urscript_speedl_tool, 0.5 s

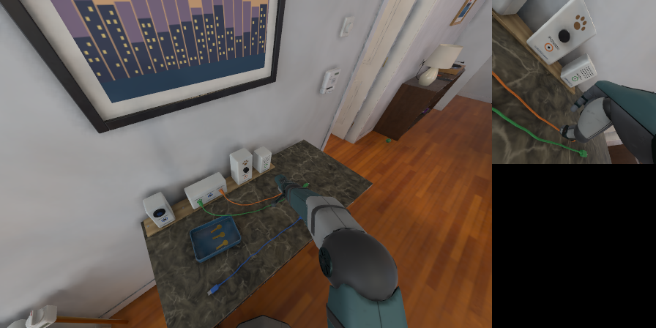R 183 688 509, 23 94 25, -26 -19 95, 20, tips 15 23 124, 15 72 125, 6 43 74. Base. Head 75 45. Camera 769, 0 71 71, 100 0 0

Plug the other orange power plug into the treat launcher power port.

speedl(in_tool([-0.117, 0.038, 0.091, 0.07, -0.45, -0.50]), a=5)
rq_move(203)
set_thumb([0.000, 0.000, 0.000])
set_index([0.000, 0.000, 0.000])
set_middle([0.000, 0.000, 0.000])
set_base([0.000, 0.000, 0.000])
set_head([0.00, 0.00])
